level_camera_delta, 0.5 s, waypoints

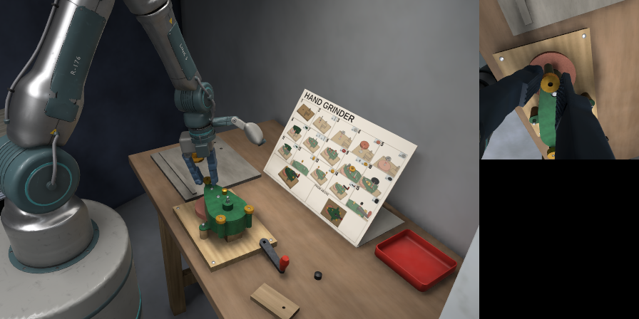R -73 647 917, 14 99 0, 99 -14 -3, 23. Base. Camera 759, 0 54 84, 100 -1 0

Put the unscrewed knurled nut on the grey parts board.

R496500509500396499487 B500500500
